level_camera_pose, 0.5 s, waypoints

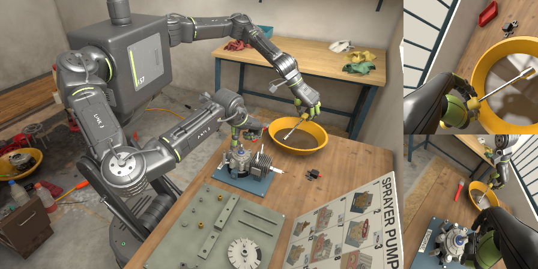R 122 524 652, 0 100 -1, 70 1 71, 15, tips 17 26 106, 17 68 108, 6 44 74, -10 40 66, -22 39 59. L 404 564 872, 23 95 20, -66 1 75, 19, tips 15 -29 124, 24 -63 126, 6 -63 125, -10 -40 57, -21 -40 51. Base. Camera 1476, -1 60 80, 100 2 0
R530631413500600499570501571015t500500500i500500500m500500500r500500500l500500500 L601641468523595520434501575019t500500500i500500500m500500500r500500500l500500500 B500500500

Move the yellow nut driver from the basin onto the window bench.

Rm500500499l500500499 L601631468523595520434501575005t503471489i497516494m499512495r500498499l500499500
